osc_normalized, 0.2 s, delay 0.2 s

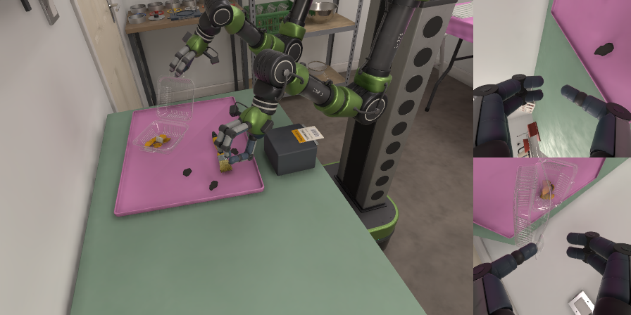R 661 -15 1016, 75 32 -58, 7 83 56, 40, tips 0 -29 129, 12 28 130, -12 28 130. L 588 367 959, 78 43 -45, -40 -21 -89, 24, tips 0 21 129, 12 -20 130, -12 -20 130. Base. Camera 663 900 1411, -14 -75 -64, -97 25 -7

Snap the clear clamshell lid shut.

[0.110, 0.167, 0.035, -0.020, -0.029, 0.007, 0.37, 0.000, 0.000, 0.000, 0.000, 0.000, 0.000, 0.000, 0.000, 0.000, 0.000, 0.000, 0.000, 0.000, 0.000, 0.000, 0.63, 0.000, 0.000, 0.000, 0.000, 0.000, 0.000, 0.000, 0.000, 0.000, 0.000, 0.000, 0.000]
